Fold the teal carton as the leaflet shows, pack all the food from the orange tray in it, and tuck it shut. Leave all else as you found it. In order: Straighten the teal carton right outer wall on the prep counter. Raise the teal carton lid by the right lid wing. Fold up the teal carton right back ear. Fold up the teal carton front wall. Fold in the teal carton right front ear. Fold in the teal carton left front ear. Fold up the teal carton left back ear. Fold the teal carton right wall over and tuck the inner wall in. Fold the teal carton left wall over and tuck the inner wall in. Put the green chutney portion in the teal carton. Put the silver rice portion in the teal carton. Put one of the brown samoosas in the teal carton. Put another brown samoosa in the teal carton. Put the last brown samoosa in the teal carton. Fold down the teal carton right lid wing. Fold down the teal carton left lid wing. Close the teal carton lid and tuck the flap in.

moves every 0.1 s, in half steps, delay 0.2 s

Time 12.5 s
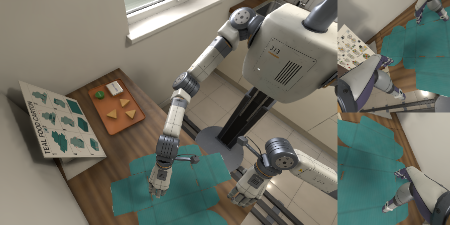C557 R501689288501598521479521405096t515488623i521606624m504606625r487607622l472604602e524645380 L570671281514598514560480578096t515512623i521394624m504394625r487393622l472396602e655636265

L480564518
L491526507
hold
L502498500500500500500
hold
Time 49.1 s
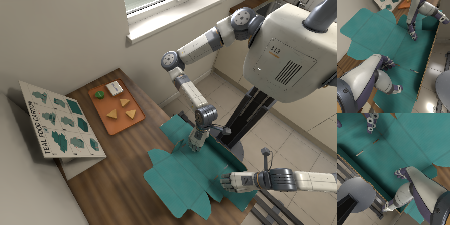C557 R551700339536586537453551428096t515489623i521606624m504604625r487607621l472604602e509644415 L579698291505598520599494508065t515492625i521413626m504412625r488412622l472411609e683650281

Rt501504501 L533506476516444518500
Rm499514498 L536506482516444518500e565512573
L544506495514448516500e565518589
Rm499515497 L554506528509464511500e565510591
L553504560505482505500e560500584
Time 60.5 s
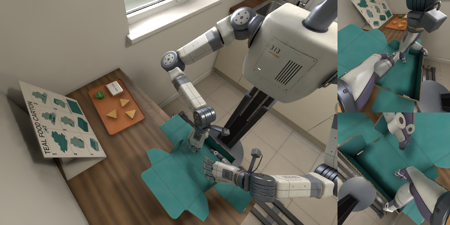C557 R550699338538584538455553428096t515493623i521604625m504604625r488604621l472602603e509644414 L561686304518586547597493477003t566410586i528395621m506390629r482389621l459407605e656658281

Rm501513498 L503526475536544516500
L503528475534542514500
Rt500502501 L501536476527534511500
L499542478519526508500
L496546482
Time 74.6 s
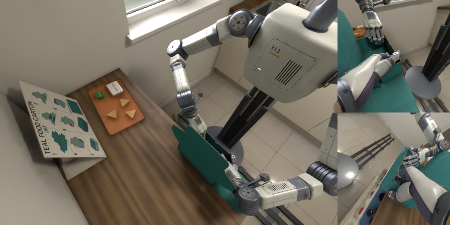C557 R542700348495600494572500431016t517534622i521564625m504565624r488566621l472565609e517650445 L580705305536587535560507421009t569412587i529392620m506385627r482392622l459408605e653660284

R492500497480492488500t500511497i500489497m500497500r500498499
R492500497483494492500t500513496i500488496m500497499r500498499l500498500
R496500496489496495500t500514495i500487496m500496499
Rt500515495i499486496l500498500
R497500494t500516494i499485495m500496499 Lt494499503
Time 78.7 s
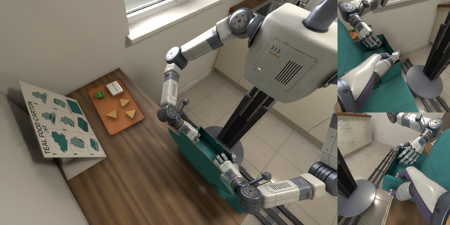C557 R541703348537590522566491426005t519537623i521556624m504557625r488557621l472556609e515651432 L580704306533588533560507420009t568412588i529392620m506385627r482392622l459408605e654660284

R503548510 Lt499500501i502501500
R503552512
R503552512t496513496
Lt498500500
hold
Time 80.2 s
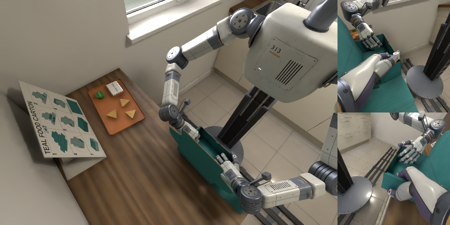C557 R540706347532593518567491427005t520536624i521556624m504556624r488556621l470556609e515652433 L580705306533588534561508421009t568412586i529391619m506385627r482392622l459408605e654660284

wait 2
L498508498
L498510498502502496500
hold
L498510500502502496500t498500502
L500512500502502496500
hold
Li502502501
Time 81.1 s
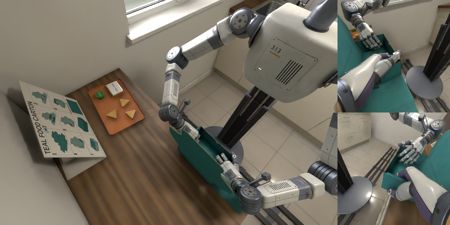C557 R540706347532593518567491427005t520536624i521556624m504556624r488556621l470556609e515652433 L580705306533588534561508421009t569413586i529392620m506385627r482392622l459408605e654660284

hold
Lt497499501
R504542514
R503532512
R503522512
R503512510e500500496
R503504508
R503494506 L500510500t496500502i501501500
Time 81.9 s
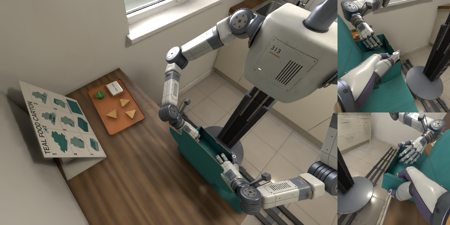C557 R541705347533593520567492426005t519536624i521556625m504556625r488556621l470556609e515651433 L580705306533588535561508421009t569412586i529392620m506385627r482392622l459408605e654660284

R500488504507504489500
Rt501513496i499492498 Li501501500
Lt496499502
hold
Rt503514496i499491497m500496499 Li501501500
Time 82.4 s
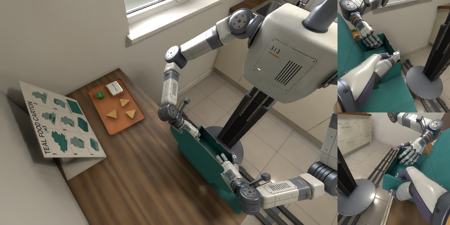C557 R541703349536591522566492425006t516537624i521557625m504557625r488557621l472556609e514650433 L580705306534588535560508421009t569413586i529392620m506385627r482392622l459408605e654660284

Lt495499502
L498512502
L496512504504500498500
L495514507506500499500
Rt504515495 L493514509506500501500i501500500
hold
Lt494498502i501498500
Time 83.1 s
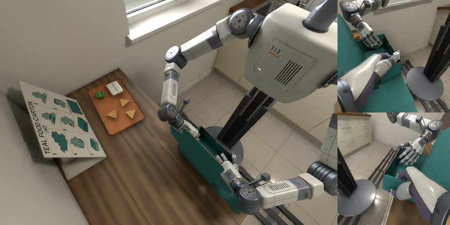C557 R541703348537590523566492425005t516536625i520556626m504556625r488557621l472556609e514650433 L580705306533587536560509421009t569413587i529394620m506385627r482392622l459408605e654661285

hold
Lt494497502
Rt505515495m501498499 Lt493497502i501498499
R500502500
R500508500 Lt493497501i502497499
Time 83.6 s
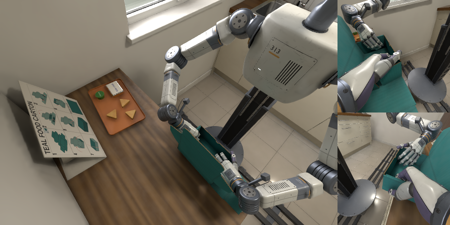C557 R541703348537590523566492425005t516536625i520556626m504556625r488557621l472556609e514650433 L579705307531588537560512421009t570414587i529393621m506385627r482392622l459408605e654661285

R500514502502504498500 Lt494498501
R500520504 Lt493498501
R501524506 Lt493497502
R499530506 L498512500
R499534506t500515495m500498499
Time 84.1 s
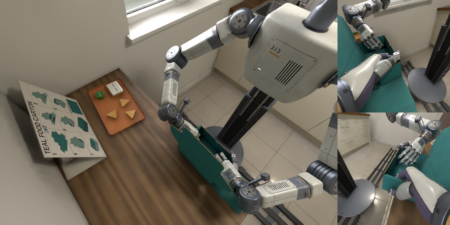C557 R541704349537591521565491425005t517536625i520556625m504556625r488557621l472556609e515651434 L579705307531588537560512421009t569413587i529392620m506385627r482392622l459408605e654661285

R501538508 Lt494498501
R501544508 Lt493498501
R501548508 Lt494498502i503499499
R501550510 Lt493498502
hold
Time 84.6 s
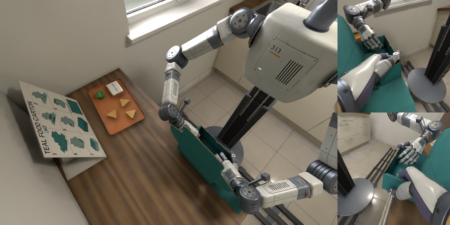C557 R541705348534592519566491425005t519536625i520555625m504556625r488557621l471556609e515651434 L579705307531588537560512421009t568413587i528392620m506385627r482392622l459408605e654661285

R501548512
hold
Lt494498501i504499500
Rt497514495i500494498
R501540512514504486500t499506498i500497499m500499500l501500500 L496504498
R503530512t500499500i500501500m500501500r500501500l500501500 L496494498
R503518510t500498500i500503500m500503500r500503500l500503500 L494482499t494497501i505499499
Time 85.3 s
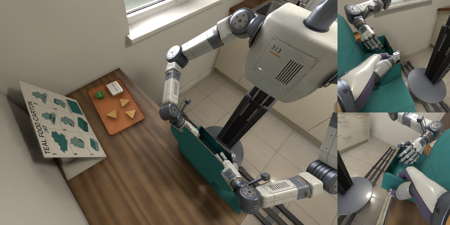C557 R541706348532593518566491425005t520536625i520555625m504555624r488557621l471556609e515651434 L579705308531587537560512421009t568413587i528392620m506385627r482392622l459408605e654661285

R501510510513504486500t500496500i500505500m500505500r500505500l500505500 L494470499
R501508510t498489499i500513500m500513500r500513500l501512501 L494462501
Rt497477499i500523500m500523501r500519501l503520501 L498462502t504501499
Rt497469499i500531500m500527501r500532501l501528500 L498462504t506502499
R501512506507502493500t498470500i500532500m500531501r500534501l502530495 L500462502i500500501e502486486
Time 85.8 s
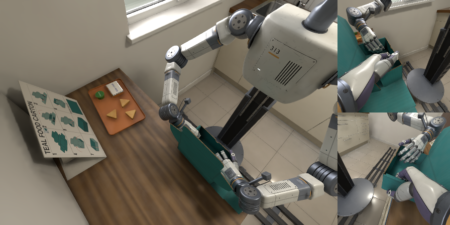C557 R541705348535592519565491424018t519530625i521562625m504562625r488563621l469562609e515651435 L578700307533587537560511421007t562410588i532391619m506385627r482392622l459408605e654660284

R501504506t499479499i500522499m500525500l501522494 L504458504502498500500t503501499i499500501
R499494506t499487498m500517499r500513499l502514494 L511452505504496502500
R498478504502502498500i500505499r500505499l501508496 L516458500510490503500i497501500
R500462500495502505500i500504499 L519474490517484504500
R502448496489504513500 L522486481519478506500
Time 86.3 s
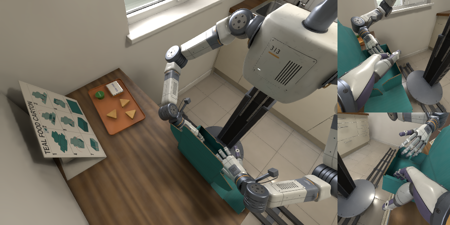C557 R542704349537590521564492423096t516491624i521602625m504604626r488604622l471601604e515651435 L579690308532587539561512422009t569412586i532391620m506385627r482392622l459408605e656658281

R502440496488504520500 L522492479521476506500
R497436494485510524500 L522492479521476506500
R495434491483514530500 L520494480521476506500
R498448486485522528500 L520494480519476506500
R508466479491530523500 L520494480519478506500
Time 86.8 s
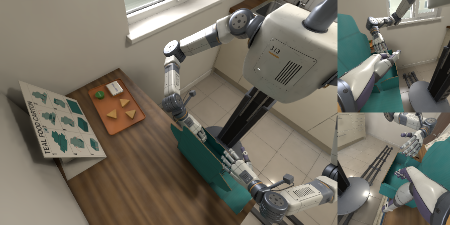C557 R541691348526596512562493422096t515488623i521606624m504606625r487607622l471605602e512646440 L584685305520580556573526437009t569412586i529392620m506385627r482392622l459408605e667658283

R515486472496538515500 L522494479519478506500
R520496467499542510500 L522494479521478506500
R522502467501542510500 L522494479521476506500
R521502469501540510500 L520494482519476508500
R515500476499530508500 L514494486513482505500
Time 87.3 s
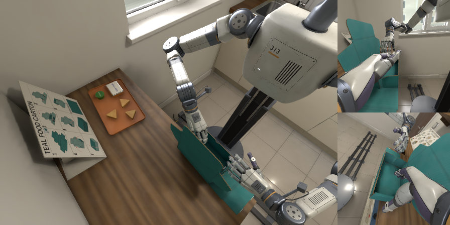C557 R542684342510599501540497408096t515488623i521606624m504606625r487607622l471605602e512644443 L588682301503570571582539457009t569412586i529392620m506385627r482392622l459408605e678658287

R507500489498516504500 L507498495506492503500
R500502498
hold
L498500500
hold
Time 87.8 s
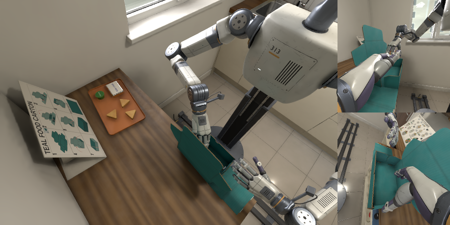C557 R545684337505600500520499402096t515488623i521606624m504606625r487607622l471605602e515649439 L591681298492563577584546472009t569412586i529392620m506385627r482392622l459408605e684659290

hold
R502498502 L502500502
R504498502e494494501 L502498502
hold
hold
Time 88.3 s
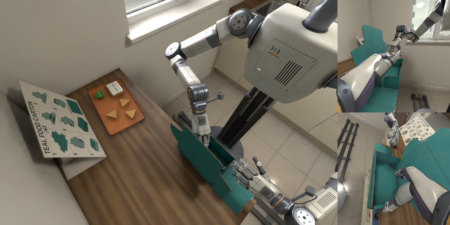C557 R545684337505600500520499402096t515488623i521606624m504606625r487607622l471605602e515649439 L591681298492563577584546471009t569412586i529392620m506385627r482392622l459408605e684659290

R500502502
hold
hold
Lt504510507i499500501
Lt504534522i496501503m499503500l501499500
Lt484566535i494503504m499505499r503501500l504497501
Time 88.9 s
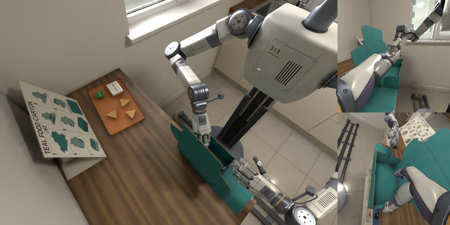C557 R545684338505600500520499402096t515488623i521606624m504606625r487607622l471605602e514648439 L591681299492563577584546471009t569412586i529392620m506385627r482392622l459408605e684659290

Lt447585529i493505504m499507498r504501500l507491499
Lt450561515i496502501r504501500l510492499
Lt463536500m499503499l509493497
hold
Lt493507498r501500500
